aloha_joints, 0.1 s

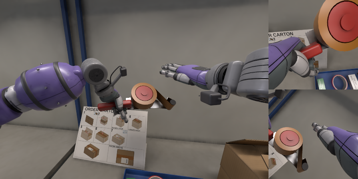R joints 140 53 -87 124 46 -56 63, 547 -75 449, 64 18 -74, 66 36 66, 29, tips 55 104 74, 27 144 97, 5 153 102, -18 145 98. L joints 125 44 -76 97 85 -83 79, 554 107 326, -14 -45 -88, -94 -23 27, 0, tips 15 -34 124, 18 -35 94, 6 -37 67, -10 -35 61. Torso joints 434. Base. Head 8 14. Camera 178 16 547, 96 14 -25, 15 -99 0
[2.179, 0.769, -1.333, 1.700, 1.487, -1.442, 1.375, 0.00, 0.015, -0.034, 0.124, 0.018, -0.035, 0.094, 0.006, -0.037, 0.067, -0.010, -0.035, 0.061, 2.440, 0.933, -1.515, 2.173, 0.804, -0.978, 1.099, 0.31, 0.055, 0.104, 0.074, 0.027, 0.144, 0.097, 0.005, 0.153, 0.102, -0.018, 0.145, 0.098, 0.434, 0.000, 0.000, 0.000, 0.147, 0.251]

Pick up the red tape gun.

[2.178, 0.773, -1.329, 1.706, 1.486, -1.435, 1.379, 0.00, 0.018, -0.050, 0.121, 0.016, -0.027, 0.085, 0.006, -0.040, 0.062, -0.010, -0.038, 0.056, 2.439, 0.933, -1.515, 2.173, 0.803, -0.979, 1.099, 0.31, 0.056, 0.104, 0.074, 0.026, 0.143, 0.096, 0.005, 0.153, 0.102, -0.018, 0.145, 0.097, 0.434, -0.003, -0.016, -0.004, 0.147, 0.252]
